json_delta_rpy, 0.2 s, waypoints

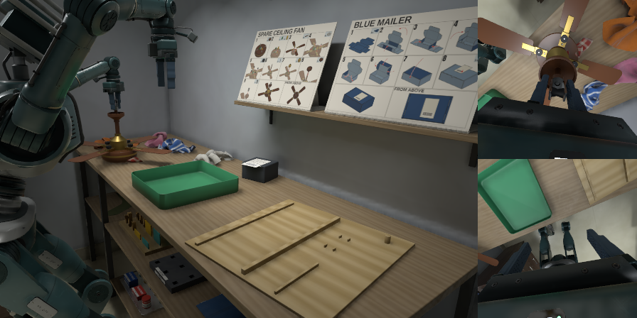R 405 -99 423, 0 0 -100, 0 -100 0, 110. L 338 665 275, 1 0 -100, 66 75 0, 34. Base. Camera 148 -1130 477, 42 87 -26, 90 -43 1

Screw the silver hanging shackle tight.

{"right": {"position": {"x": 0.1, "y": -0.2, "z": -0.1}}, "left": {"position": {"x": -0.1, "y": 0.1, "z": -0.1}, "rotation": {"roll": 0.1, "pitch": 0.0, "yaw": -0.3}, "grip": 0.33}, "base": {"forward": 0.1, "left": -0.2, "turn_left": 0.0}}
